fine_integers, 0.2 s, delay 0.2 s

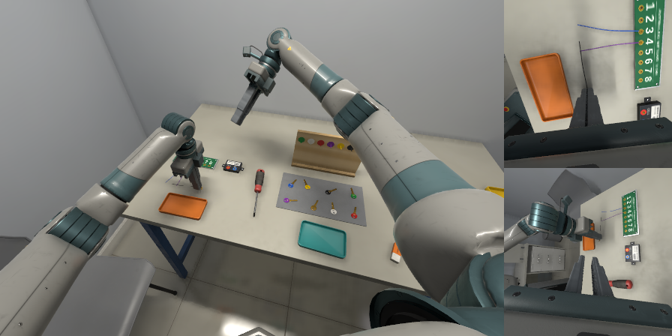R 706 -185 1049, -29 66 -70, 51 -51 -69, 16. L 673 -11 829, 2 -2 -100, 82 -57 3, 1. Camera 134 -30 1442, 65 -23 -72, -34 -94 0
70586,-18455,104879,-22071,-7791,790,1591,67349,-1146,82925,27552,14472,171,115

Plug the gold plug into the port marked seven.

72513,-14809,103433,-22096,-7792,775,1591,67824,-1065,88520,26175,11195,1630,34
